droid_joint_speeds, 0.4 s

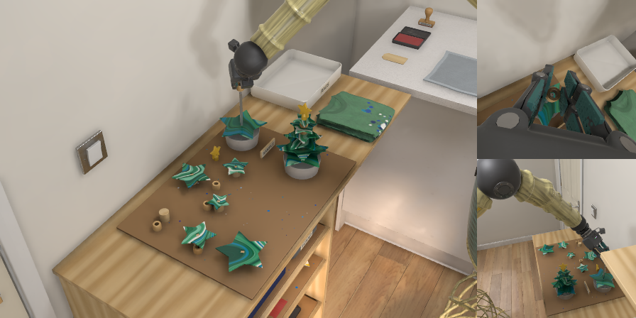R joints 125 4 28 91 87 58 124, 911 -134 240, 51 -50 -70, -70 -71 0, 22. Torso joints 804. Camera 98 1034 1151, 44 -62 -65, -83 -56 -3

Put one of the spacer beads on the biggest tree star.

[-0.03, 0.00, -0.01, -0.02, -0.02, -0.02, 0.01, 0.84, 0.000]
